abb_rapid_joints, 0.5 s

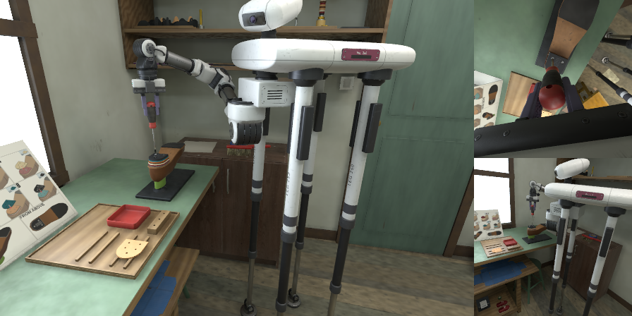R joints 93 112 -60 113 -57 106 114, 559 -180 331, -1 0 -100, -99 -12 1, 31. Torso joints 656. Base. Camera 567 874 521, -30 -89 -35, -95 31 2
MoveAbsJ [93.2,111.7,-60.2,113.3,-56.7,106.4,114.0], vmax, fine, tool0;
g_MoveTo 31.4;
Set_torso [656.1];
Set_base [0.0,0.0,0.0];

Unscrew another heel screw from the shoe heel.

MoveAbsJ [92.8,111.4,-60.1,113.1,-57.1,106.7,134.8], vmax, fine, tool0;
g_MoveTo 21.7;
Set_base [-0.1,0.0,0.0];
